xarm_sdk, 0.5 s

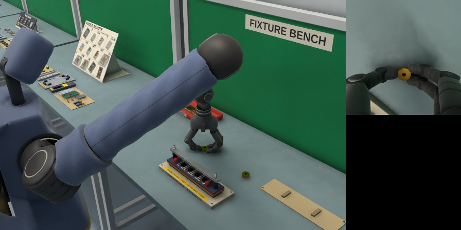R 702 -54 2, 0 0 -100, 78 -62 0, 18, tips 0 -22 157, 15 19 160, -15 17 159. Base. Camera -38 -1177 927, 41 77 -49, 87 -50 -5
arm.set_servo_cartesian([701.5, -53.6, 1.6, -180.0, 0.0, 51.6])
arm.set_gripper_position(98)
arm.move_thumb(0.0, -22.2, 157.4)
arm.move_index(15.2, 18.5, 159.5)
arm.move_middle(-15.2, 17.4, 159.2)
base.move(0.0, 0.0, 0.0)

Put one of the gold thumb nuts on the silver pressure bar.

arm.set_servo_cartesian([701.7, -54.0, 14.2, -179.9, 0.0, 51.6])
arm.set_gripper_position(15)
arm.move_thumb(0.0, -17.1, 156.2)
arm.move_index(15.2, 13.3, 158.3)
arm.move_middle(-15.2, 14.1, 158.0)
